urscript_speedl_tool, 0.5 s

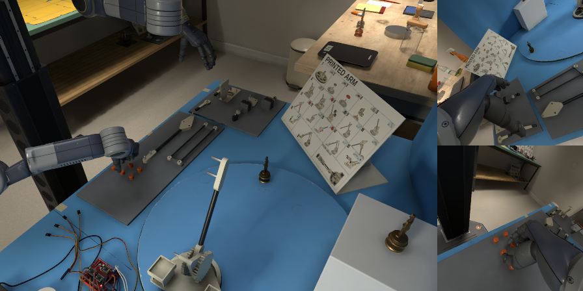R -324 767 810, -17 98 4, 2 -4 100, 13, tips 15 27 125, 15 66 125, 6 44 74, -10 40 66, -22 39 60. L -88 564 1123, 0 100 0, -87 0 49, 96, tips 15 12 123, 21 -106 124, 4 -106 125, -13 -107 122, -28 -104 102. Base. Camera 816, 0 65 76, 100 1 0

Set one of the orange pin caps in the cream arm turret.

speedl(in_tool([-0.012, -0.003, 0.051, 0.00, 0.00, 0.00]), a=5) # right
rq_move(222) # right
set_thumb([0.000, 0.000, 0.000]) # right
set_index([0.000, 0.000, 0.000]) # right
set_middle([0.000, 0.000, 0.000]) # right
set_ring([0.000, 0.000, 0.000]) # right
set_little([0.000, 0.000, 0.000]) # right
speedl(in_tool([0.000, 0.000, 0.000, 0.00, 0.00, 0.00]), a=5) # left
rq_move(0) # left
set_thumb([0.000, 0.000, 0.000]) # left
set_index([0.000, 0.000, 0.000]) # left
set_middle([0.000, 0.000, 0.000]) # left
set_ring([0.000, 0.000, 0.000]) # left
set_little([0.000, 0.000, 0.000]) # left
set_base([0.000, 0.000, 0.000])
